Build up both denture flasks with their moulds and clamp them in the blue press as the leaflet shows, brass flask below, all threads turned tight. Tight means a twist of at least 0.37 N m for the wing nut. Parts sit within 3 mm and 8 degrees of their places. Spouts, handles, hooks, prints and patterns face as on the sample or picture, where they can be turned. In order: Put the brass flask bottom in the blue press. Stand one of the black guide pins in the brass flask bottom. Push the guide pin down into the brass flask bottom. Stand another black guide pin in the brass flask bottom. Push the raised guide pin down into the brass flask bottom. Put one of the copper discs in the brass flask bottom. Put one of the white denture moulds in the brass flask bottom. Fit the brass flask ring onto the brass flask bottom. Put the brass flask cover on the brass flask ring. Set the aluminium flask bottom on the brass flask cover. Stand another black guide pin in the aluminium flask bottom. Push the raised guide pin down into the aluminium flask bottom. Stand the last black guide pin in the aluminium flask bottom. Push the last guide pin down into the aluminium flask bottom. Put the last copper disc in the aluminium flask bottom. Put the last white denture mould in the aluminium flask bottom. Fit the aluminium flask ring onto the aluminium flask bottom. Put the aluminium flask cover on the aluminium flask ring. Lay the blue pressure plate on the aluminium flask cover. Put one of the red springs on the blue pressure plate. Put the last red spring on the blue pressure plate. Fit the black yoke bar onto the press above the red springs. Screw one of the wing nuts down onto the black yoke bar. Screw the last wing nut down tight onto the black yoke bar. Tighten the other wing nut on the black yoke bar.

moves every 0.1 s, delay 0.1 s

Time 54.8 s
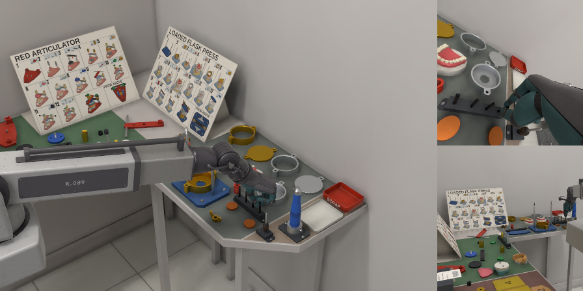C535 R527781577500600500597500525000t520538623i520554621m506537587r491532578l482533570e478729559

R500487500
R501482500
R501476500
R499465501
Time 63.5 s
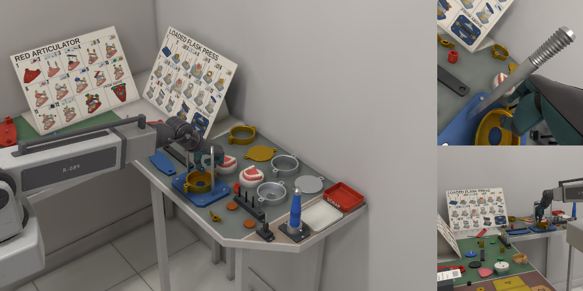C535 R489783623501600501580498560011t515526622i515570623m507535581r491531578l482533571e449730589

R501465499i500498500
R501449499i500498500
R501444499t500505499i500497500m500500499l501500500
R501445499t501517495i502485497m500499496r500499496l501499497
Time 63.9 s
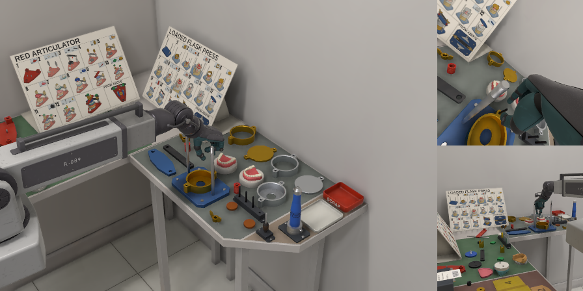C535 R489768623500600501580499560007t515529622i515567623m506536587r491531578l482533571e449719588

R501444499t500499500i500499500m501500500r500500499l501500500
R505447495500501500500m500500501l500500501
R512453488500502500500
R521462478500504500500
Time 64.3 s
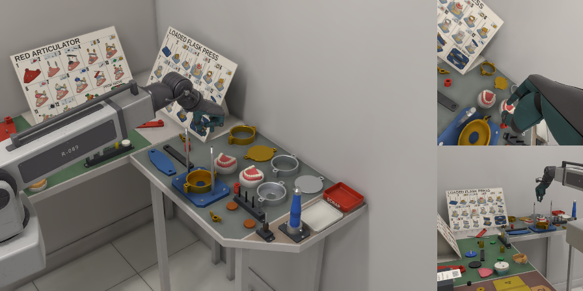C535 R489745621500600501580499559003t515532621i516564622m506536586r492531578l482532570e450700587

R529473467500506501500
R534480461500508501500
R535482460500508500500
R536481459499508500500
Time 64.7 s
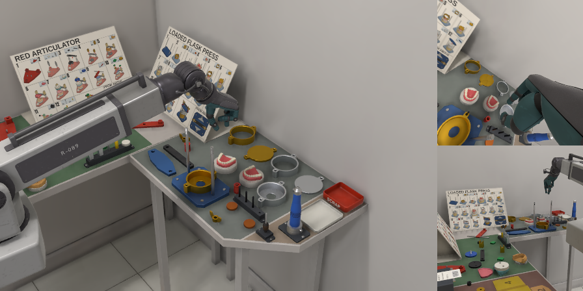C535 R501734608499600501585500552006t515529622i515565623m506536587r491531578l482532570e458689579

R536482459499507500500
R535485459499508500500
R535491460500508499500
R529508467500506499500
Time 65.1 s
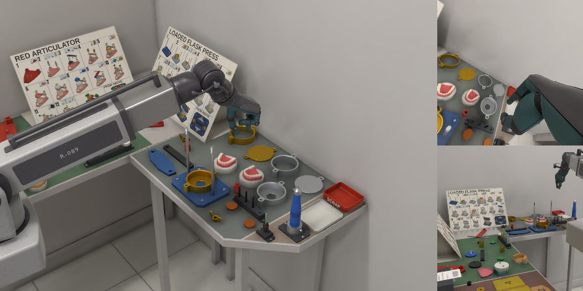C535 R516726591499600501591500542006t515529622i515565623m506536587r491531578l482532570e469682567

R519532479499504500500
R509549491
R503556498
R500556500
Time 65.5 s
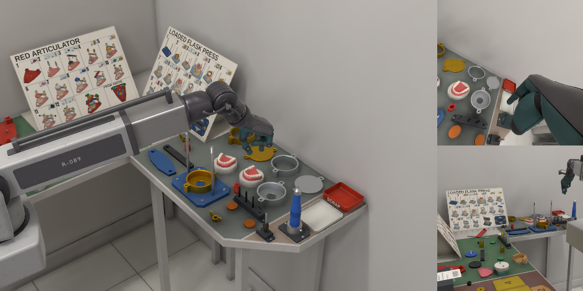C535 R523740583499600501593500538006t515529622i515565623m506536587r491531578l482532570e476691561

R500557501
R500555501
R500552501
R500544500
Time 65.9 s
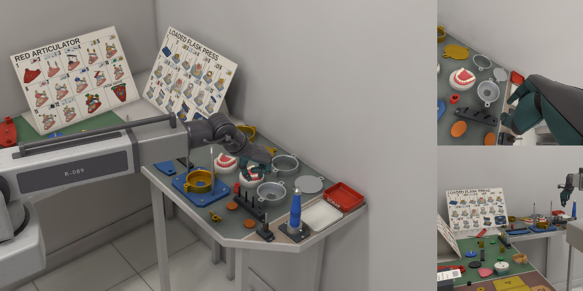C535 R523764583499600500593500538006t515529622i515565623m506536587r491531578l482532570e475711561

R500531500
R500519500
R500508500
hold
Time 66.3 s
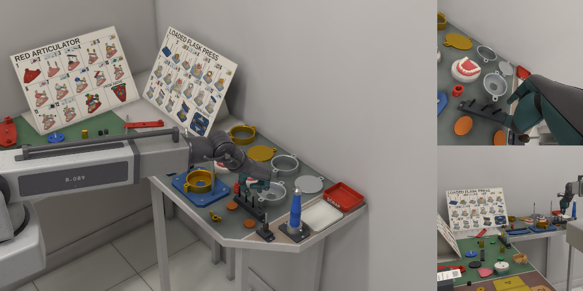C535 R522776583500600500593500538006t515529622i515565623m506536587r491531578l482532570e475723561

hold
R501507500
R501514500501501499500
R501517500
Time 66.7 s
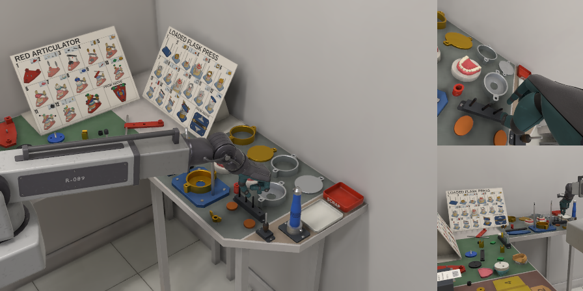C535 R522777583500600501593500537006t515529622i515565623m506536587r491531578l482532570e475724561

R501515500500500500500
R501509500
hold
hold
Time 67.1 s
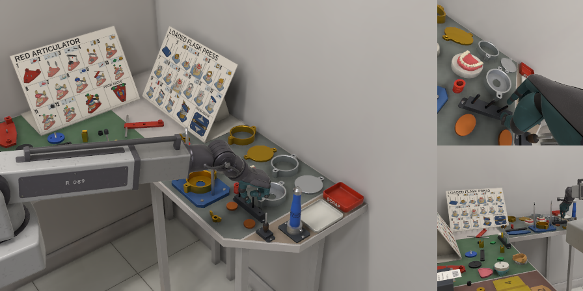C535 R523782583500600501593500537006t515529622i515565623m506536587r491531578l482532570e475729561

hold
Rt506510501i505490499
hold
Rt504508500
Ri501498500
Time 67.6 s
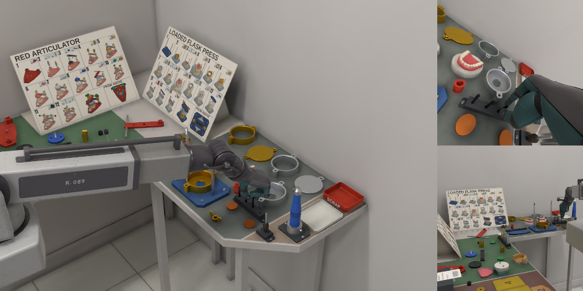C535 R523782583500600501593500537000t520537623i520557621m506536587r491531578l482532570e475729561

Rt500503499i501498499
Rt501504499i502497500
Rt501505499i502496499
Rt501506498i500492498
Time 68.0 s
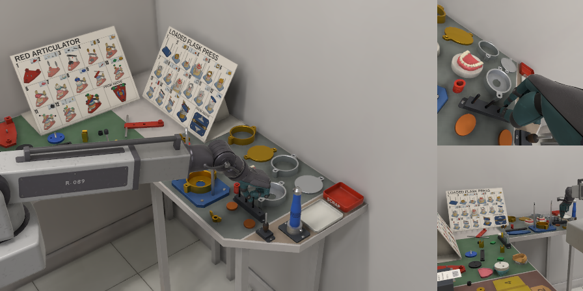C535 R523782583500600501593500537000t520538623i522556622m506536587r491531578l482532570e475729561

Ri498489497
Rt500506497i497489496
hold
hold
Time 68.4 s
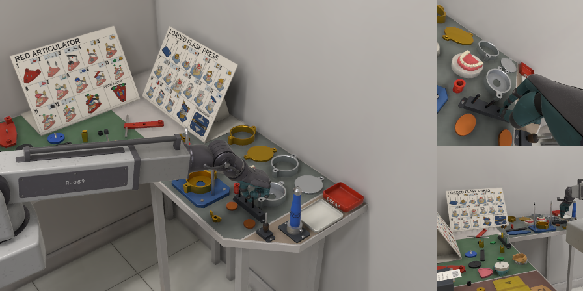C535 R523782583500600501593500537000t520537623i521553621m506536587r491531578l482532570e475729561

hold
hold
hold
R500497500
R500493500
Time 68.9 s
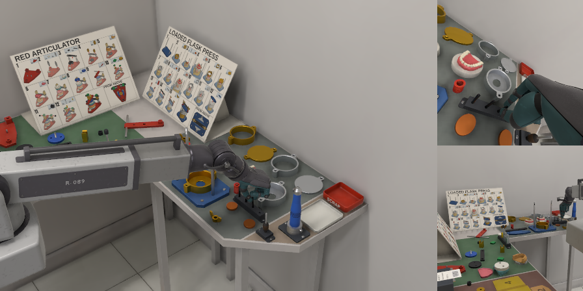C535 R523782583500600501593500537000t520537623i520553620m506536587r491531578l482532570e475729561

R501490500
R501487500
R501482500
R500475500
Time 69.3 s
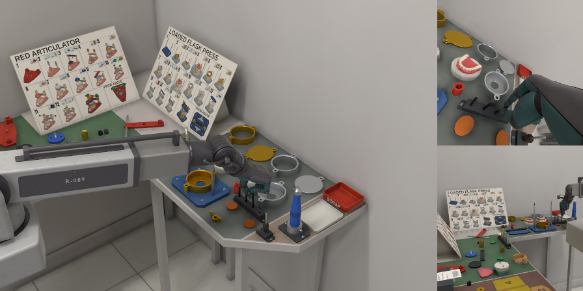C535 R522777583500600501593500537000t520537623i520553620m506536587r491531578l482532570e475726561

R498464501500501500500
R496453502500502500500
R490448504500504500500
R483448507500506500500
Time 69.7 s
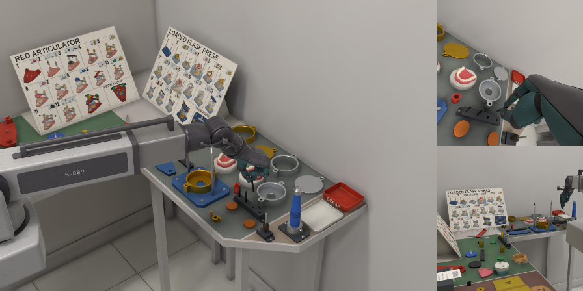C535 R521761584500600501594499535000t520537623i520553620m506536587r491531578l482532570e474713561

R475452511500509500500
R468457514500512500500
R461463517500515501500
R458468519500516501500
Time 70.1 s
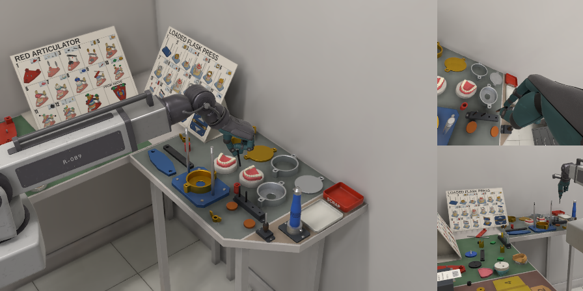C535 R509741588501600501598499521000t520537623i520553620m506536587r491531578l482532570e463697567

R456471520500516500500
R455473520500517500500
R453476521500518501500
R454482521500517501500
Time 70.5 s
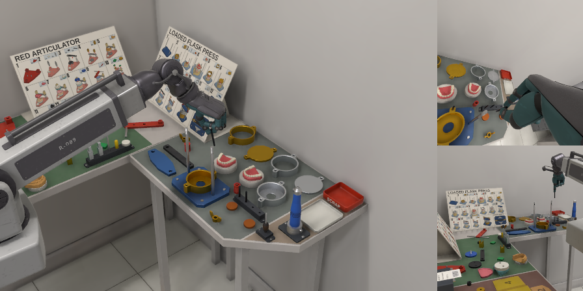C535 R490729596502600501600498496000t520537623i520553620m506536587r491531578l482532570e445686578

R457501520500516501500
R463523518500514501500
R476543512500509501500
R490553506500504501500
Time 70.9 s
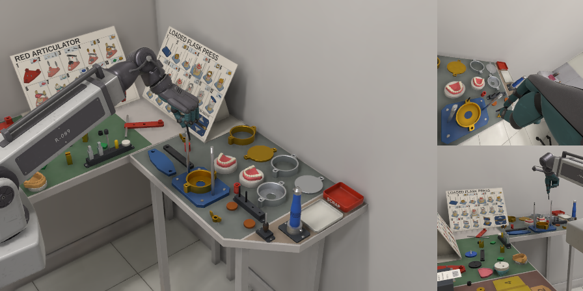C535 R473732604502600501597499475000t520537623i520553620m506536587r491531578l482532570e429686589

R498558502
R501557501
R501554500
R501551500
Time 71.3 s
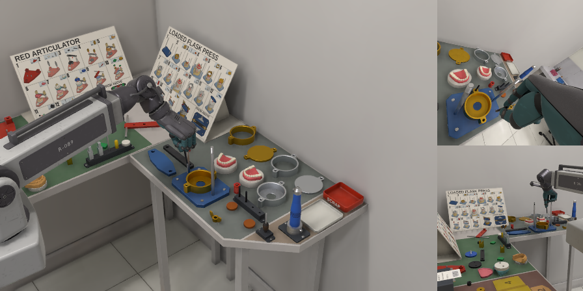C535 R472756605501600501596499473000t520537623i520553620m506536587r491531578l482532570e427704591

R501539500
R501527500
R501513499
R501504499
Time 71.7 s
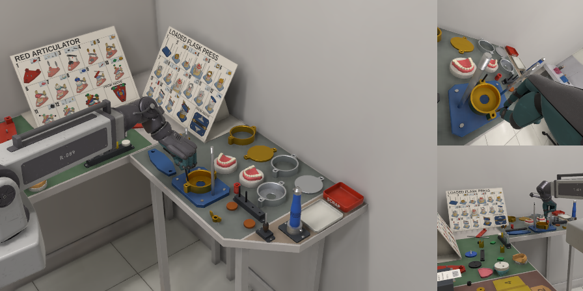C535 R472771606501600501596499473000t520537623i520553620m506536587r491531578l482532570e427718591

hold
hold
R502500499502500504500
R503501497506500511500
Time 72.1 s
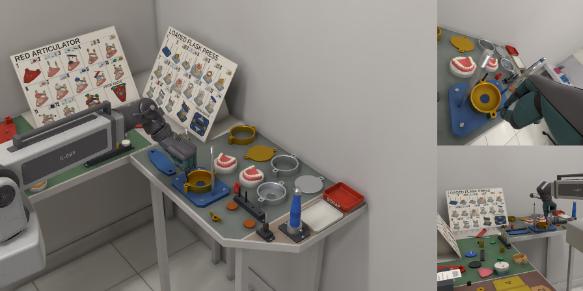C535 R471771605500600501596500473000t520537623i520553620m506536587r491531578l482532570e427719591

R504502497507500512500
R503504498504500507500
R501505499
R501506499
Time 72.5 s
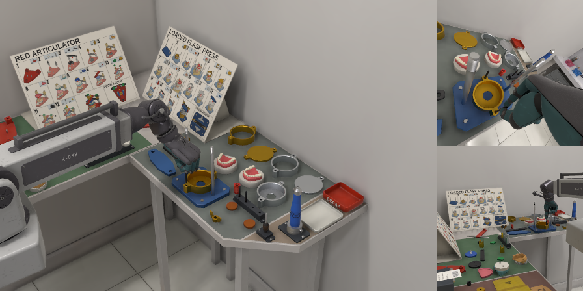C535 R472772605488599508596514474000t520537623i520553620m506536587r491531578l482532570e432717588

R501506500
R501506500
R501504500
hold
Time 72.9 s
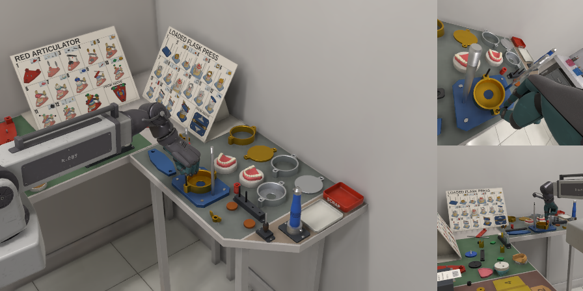C535 R472775605488599508595514474000t520537623i520553620m506536587r491531578l482532570e433719588

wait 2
Rt501502500i501502501
Rt500501500i500501500
Rt500499500
hold
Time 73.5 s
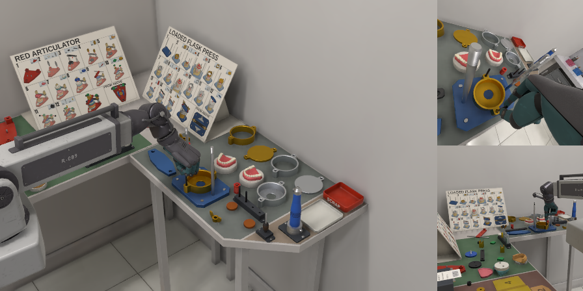C535 R472775605488599508595514474000t520536623i521555621m506536587r491531578l482532570e433719588

Rt500499500
Rt500499499i500501500
Rt500497500i500503501
Rt499494499i499508502
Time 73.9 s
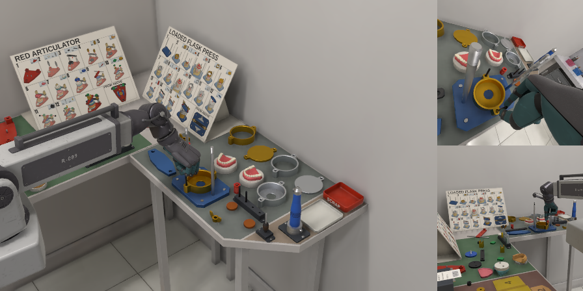C535 R472775605488599508595514474000t520535623i520554621m506536587r491531578l482532570e433719588

Rt497492500i497511502
Rt496492499i496511501
Rt497496500i497508501
Ri498504500
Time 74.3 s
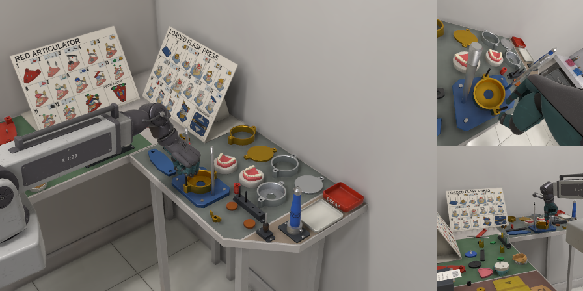C535 R472775605488599508595514474009t517527622i518565623m506536587r491531578l482532570e433719588

Rt499500500
Ri499500500
hold
hold
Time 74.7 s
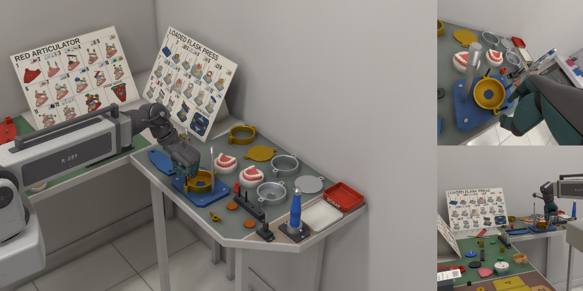C535 R472775605488599508595514474012t516526622i516569623m506536587r491531578l482532570e433719588

hold
R497502507498500496500
R493504513495500492500
R492508514494501491500
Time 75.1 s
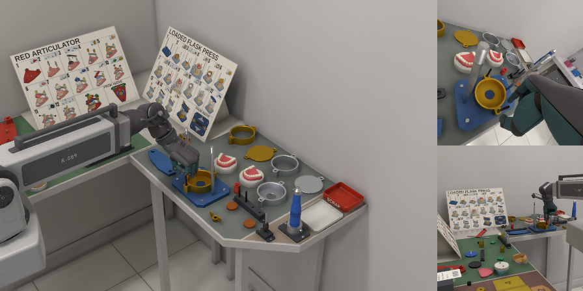C535 R471775607492599506596509473012t516526622i515569623m506536587r491531578l482532570e431720589

R495510510496501493500
R498507505498500497500
hold
hold
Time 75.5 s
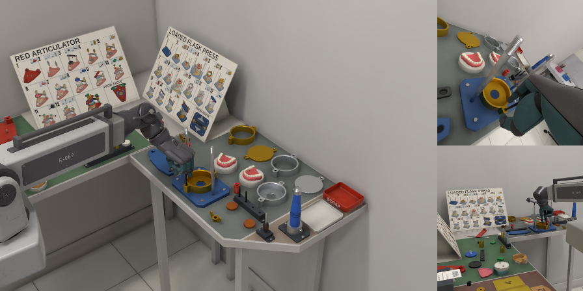C535 R469778610500600501596500473012t516526622i515569623m506536587r491531578l482532570e426725595

hold
hold
hold
R502501499
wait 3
